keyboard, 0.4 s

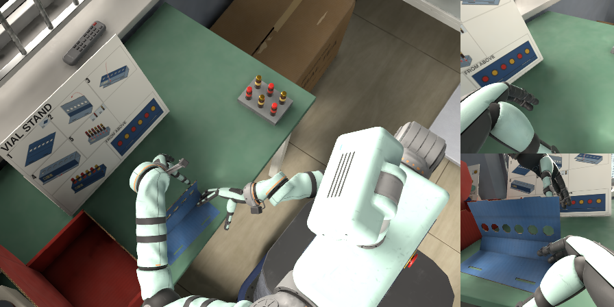R -34 1340 360, -53 62 -58, -74 0 67, 81, tips 13 -11 103, 18 89 104, -7 96 104. L -128 1269 463, 53 85 4, 56 -31 -77, 77, tips 13 6 105, 18 -84 105, 4 -84 105. Base. Camera 1367, 1 93 37, 100 -1 0

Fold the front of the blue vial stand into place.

R> d13 r5 s19 e3 middle 11 -4 1
